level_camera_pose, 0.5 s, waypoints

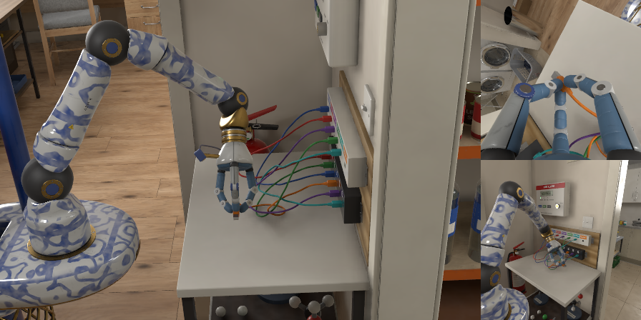R -56 783 1217, -1 76 -66, 0 66 76, 6, tips 0 -6 144, 12 6 146, -13 6 145. Base. Camera 1763, -3 48 88, 100 6 0
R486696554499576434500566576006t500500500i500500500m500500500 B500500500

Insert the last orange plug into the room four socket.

R498686555534573441463568563000t500501500i487497494m513497494
